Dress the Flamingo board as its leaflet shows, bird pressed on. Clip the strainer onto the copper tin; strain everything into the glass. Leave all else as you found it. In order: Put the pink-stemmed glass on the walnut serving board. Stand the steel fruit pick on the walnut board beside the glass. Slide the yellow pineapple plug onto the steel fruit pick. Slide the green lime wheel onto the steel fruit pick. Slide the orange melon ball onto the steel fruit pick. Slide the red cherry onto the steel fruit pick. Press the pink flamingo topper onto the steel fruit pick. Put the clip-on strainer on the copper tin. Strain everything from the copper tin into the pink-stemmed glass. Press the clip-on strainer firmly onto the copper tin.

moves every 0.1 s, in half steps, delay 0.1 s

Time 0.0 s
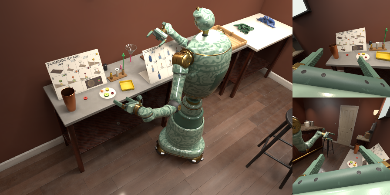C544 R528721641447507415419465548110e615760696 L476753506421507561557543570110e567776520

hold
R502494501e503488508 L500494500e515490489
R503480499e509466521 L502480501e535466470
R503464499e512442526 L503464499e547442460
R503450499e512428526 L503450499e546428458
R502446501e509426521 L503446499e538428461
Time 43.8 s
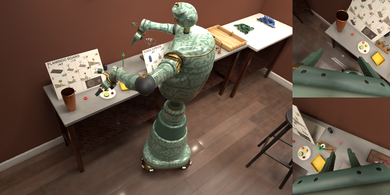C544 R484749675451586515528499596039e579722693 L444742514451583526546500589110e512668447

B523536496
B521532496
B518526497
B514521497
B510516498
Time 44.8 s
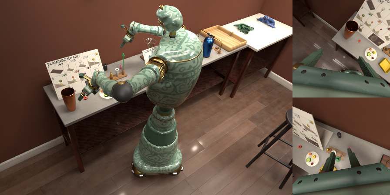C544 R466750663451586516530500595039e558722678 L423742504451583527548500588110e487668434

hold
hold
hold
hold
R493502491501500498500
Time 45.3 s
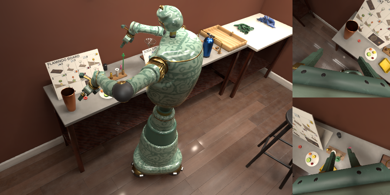C544 R466750663451586516530500595039e558722678 L423742504451583526548500588110e487668434

R483508477
R468518454502498494500
R457528432503496493500
R450536417504496491500
R451542409504496491500
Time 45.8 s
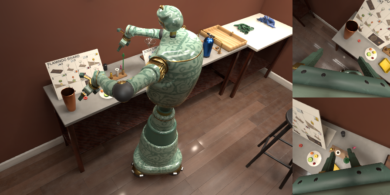C544 R459754652455588516528497596039e549725674 L423742504451583526548500588110e487668434

R452546405505496493500
R454548406503498493500
R454548406502498494500
R455548404501498496500e444524423
R460554403499498497500e452526422
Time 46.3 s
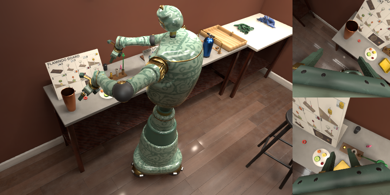C544 R446767628461590517526493596039e529731658 L423742504451583526548500588110e487668434

R465558406498498499500e463522424
R474566409497498501500
R483572410497498503500
R495580417494498504500
R503584420493500506500
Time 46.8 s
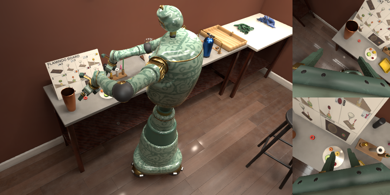C544 R438784604462591515524494597039e520736638 L423742504451583526548500588110e487668434

R513584432493500506500
R517576444493500506500
R516556463
R512534479497498503500
R508516490
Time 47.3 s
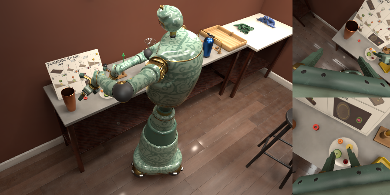C544 R441802590458590512524499597039e521743627 L423742504451583526548500588110e487668434

R504510495497500501500
hold
R502502501
hold
hold
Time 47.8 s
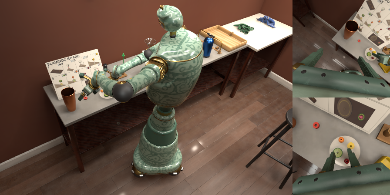C544 R442804589458590510524500597039e522744626 L423742504451583526548500588110e487668434

hold
R498504506500496500500
R498508512500490500500
R493518523502482501500
R492524531500476500500
R490530537500470500500
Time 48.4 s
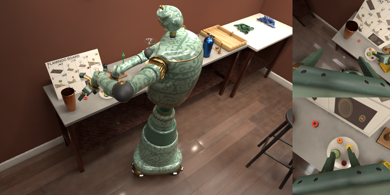C544 R441807592457590507515500599039e522743628 L423742504451583527548500588110e487668434

R490534539500470500500
R492534527499478502500
R496534516499488502500
R500530506
R502522501
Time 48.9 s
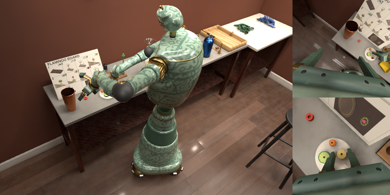C544 R439815599456590499497500600039e523742633 L423742504451583526548500588110e487668434

R503512499
hold
hold
R500500500500500500462
hold
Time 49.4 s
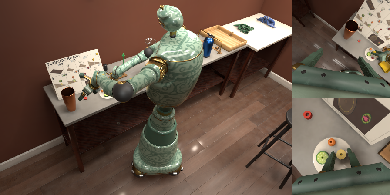C544 R439818599455589499497500600039e523743632 L423742504451583526548500588110e487668434

hold
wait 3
R501488503
R500474504
R498448510501502498500
R497426518501506496500
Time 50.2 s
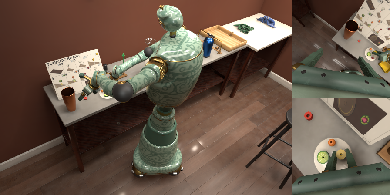C544 R439815599455589499497500600028e523742633 L423742504451583527548500588110e487668434

R497410537504512495500
R498406551506514496500
R505406560507516494500
R519412563507518494500
R542422565507516494500
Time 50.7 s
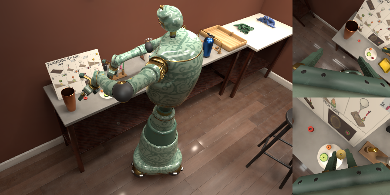C544 R439793609458591506506496600028e523736644 L423742504451583527548500588110e487668434

R561434566506516496500
R577446563503516497500
R584454562503514497500
R587460563501514496500
R586462567501514496500
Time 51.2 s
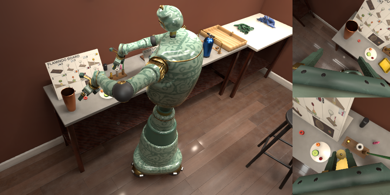C544 R454777625462591515519492598028e533731660 L423742504451583527548500588110e487668434

R583464570501512498500
R579466575500510500500
R575468580499510502500
R571472584497512501500
R565476589497510503500
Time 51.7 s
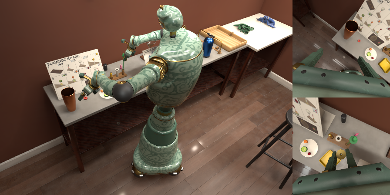C544 R475767643463591519529492595028e553723676 L423742504451583527548500588110e487668434

R559478593495510502500
R554480595494508504500
R549480598496508505500
R544482594496508505500
R537486582496506505500
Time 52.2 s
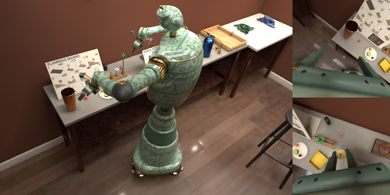C544 R490762667461590519537497593028e578710685 L423742504451583527548500588110e487668434

R527490559497504503500
R516492536
R509496516500502500500
hold
hold
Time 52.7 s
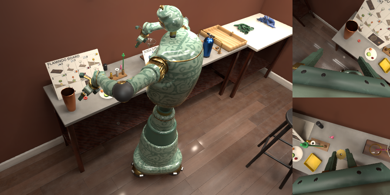C544 R496759681460590518540500592028e589701685 L423742504451583527548500588110e487668434

R500500500
hold
hold
hold
R498500499
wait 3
B499499500
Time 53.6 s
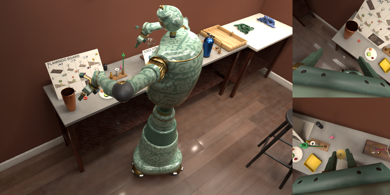C544 R496759681460590518540499592028e588702685 L423742504451583526548500588110e487668434

B497496502
B494491504
B490486505
B487482506
B483478509
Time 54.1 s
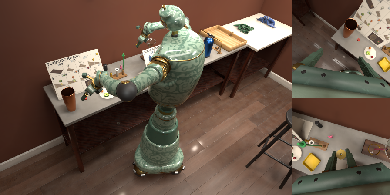C544 R499759683460590518539499592028e591702688 L428742505451583526547500588110e491668435

B480473511
B478469511
R504500501 B476467512
B474465513
B473462515
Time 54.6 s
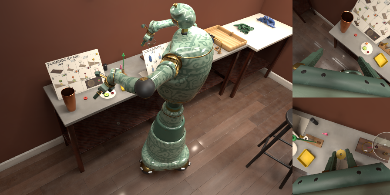C544 R510760690459590516536499593028e601702698 L446742509450583524543500590110e511668442

B472460515
B471460515
B471460515
B471460515
B472461515
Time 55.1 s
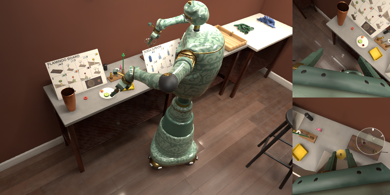C544 R524759700458590514530499595028e614702712 L470742516449583521538500592110e538668452

B473463514
B474465513
B477469512
B480471511
B482475509
